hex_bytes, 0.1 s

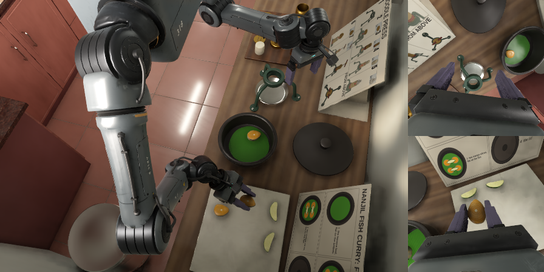R 36 1002 237, 63 71 -31, -44 0 -90, 39. L 244 878 642, -3 99 -11, -89 -8 -46, 94. Base. Camera 1120, -10 90 43, 99 11 0

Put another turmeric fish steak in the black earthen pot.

7E56E67DC88B80977C9E9800800800800800800000800800800
